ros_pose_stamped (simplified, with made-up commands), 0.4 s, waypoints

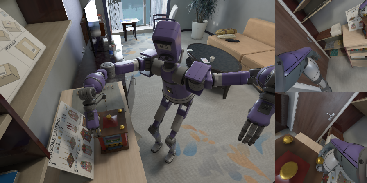R 650 -90 209, -3 -4 -100, 62 79 -5, 20, tips 14 28 124, 23 63 125, 6 62 124, -10 40 65. L 301 500 368, 0 0 -100, -100 0 0, 96, tips 15 12 123, 21 -106 124, 4 -106 125, -13 -107 122. Base. Camera 860 422 893, -57 -53 -63, -66 75 -4
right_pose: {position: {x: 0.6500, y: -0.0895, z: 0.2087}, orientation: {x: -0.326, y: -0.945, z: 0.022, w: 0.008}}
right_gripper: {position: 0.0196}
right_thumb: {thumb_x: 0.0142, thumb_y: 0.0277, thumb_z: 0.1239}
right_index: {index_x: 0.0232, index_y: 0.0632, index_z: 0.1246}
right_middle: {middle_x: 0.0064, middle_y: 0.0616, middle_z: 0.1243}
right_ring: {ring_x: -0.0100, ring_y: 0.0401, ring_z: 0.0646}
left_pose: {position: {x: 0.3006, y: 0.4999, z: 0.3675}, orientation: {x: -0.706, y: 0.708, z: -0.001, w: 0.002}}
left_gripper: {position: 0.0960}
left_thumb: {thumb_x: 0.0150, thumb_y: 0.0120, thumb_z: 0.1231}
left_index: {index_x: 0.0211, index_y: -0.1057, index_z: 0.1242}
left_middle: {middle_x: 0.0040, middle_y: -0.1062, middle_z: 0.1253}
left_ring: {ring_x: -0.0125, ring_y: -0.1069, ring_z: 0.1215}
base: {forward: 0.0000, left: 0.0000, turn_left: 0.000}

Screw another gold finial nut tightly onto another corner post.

right_pose: {position: {x: 0.6497, y: -0.0887, z: 0.2089}, orientation: {x: -0.665, y: -0.746, z: 0.019, w: 0.016}}
right_gripper: {position: 0.0031}
right_thumb: {thumb_x: 0.0174, thumb_y: 0.0465, thumb_z: 0.1189}
right_index: {index_x: 0.0223, index_y: 0.0559, index_z: 0.1227}
right_middle: {middle_x: 0.0055, middle_y: 0.0536, middle_z: 0.1217}
right_ring: {ring_x: -0.0099, ring_y: 0.0401, ring_z: 0.0602}
left_pose: {position: {x: 0.3005, y: 0.5001, z: 0.3676}, orientation: {x: -0.706, y: 0.708, z: -0.001, w: 0.002}}
base: {forward: 0.0001, left: -0.0001, turn_left: 0.000}
